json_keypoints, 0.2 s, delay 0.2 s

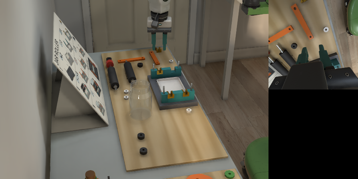R 679 -130 99, 0 0 -100, -99 15 0, 32. Base. Camera 884 1283 796, -6 -84 -54, -100 8 -3
{"arm": {"points": [679.4, -130.0, 219.4, 705.1, -133.6, 99.4, 653.4, -125.9, 99.4]}, "base": [0.0, 0.0, 0.000]}

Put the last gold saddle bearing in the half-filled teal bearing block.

{"arm": {"points": [672.2, -186.0, 202.1, 692.3, -202.2, 82.0, 652.3, -168.5, 82.2]}, "base": [0.2, 0.2, 0.000]}
